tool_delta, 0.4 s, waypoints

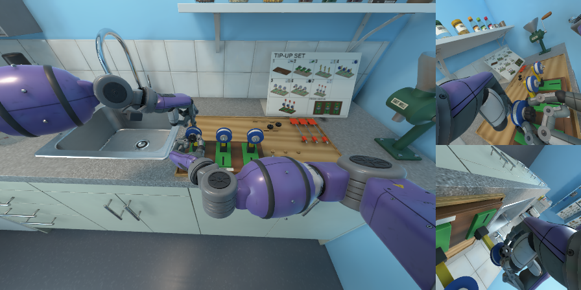R -81 301 337, 5 -4 100, -93 36 6, 30, tips 15 24 124, 24 69 125, 6 69 125, -10 40 66. L -80 280 386, 33 93 13, -74 34 -58, 0, tips 21 -44 81, 17 -47 124, 6 -44 74, -10 -40 66. Base. Head 2 44. Camera 425, 0 69 72, 100 0 0

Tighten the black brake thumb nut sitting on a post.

R501501500499500414489t500506500i500495500m500495500r500500500 L500503506498500500500t500500500i499498501m500500501r500500500 B500500500 E499500
